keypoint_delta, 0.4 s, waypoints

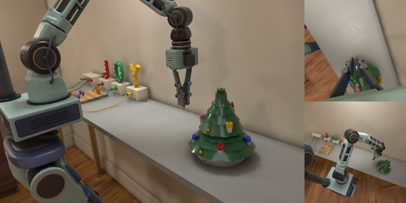R 88 296 854, 0 100 0, 87 0 49, 12. Base. Camera 438, -3 32 95, 100 8 0

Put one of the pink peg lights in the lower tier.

R554506442505500503499500494 B500500500
